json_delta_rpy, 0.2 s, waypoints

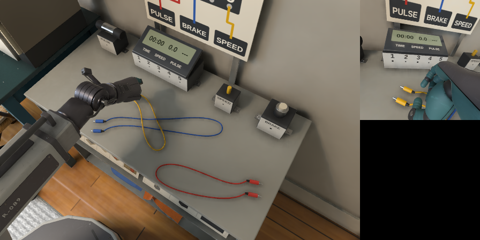R 650 291 72, 8 44 -90, 99 -15 1, 10, tips 17 28 104, 18 68 105, 6 36 87, -8 31 78, -18 32 71. Base. Camera 472 -284 827, 29 42 -86, 79 -61 -3

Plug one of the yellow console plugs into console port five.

{"arm": {"position": {"x": 0.1, "y": 10.0, "z": -24.0}, "rotation": {"roll": -0.5, "pitch": 0.5, "yaw": -0.6}, "thumb": {"thumb_x": -0.1, "thumb_y": 0.4, "thumb_z": -0.5}, "index": {"index_x": -0.7, "index_y": -0.3, "index_z": 0.2}, "middle": {"middle_x": -0.1, "middle_y": -0.2, "middle_z": -0.9}, "ring": {"ring_x": -0.2, "ring_y": 0.6, "ring_z": -0.6}, "little": {"little_x": 0.3, "little_y": 0.2, "little_z": -0.4}}, "base": {"forward": -0.2, "left": 0.2, "turn_left": 0.0}}
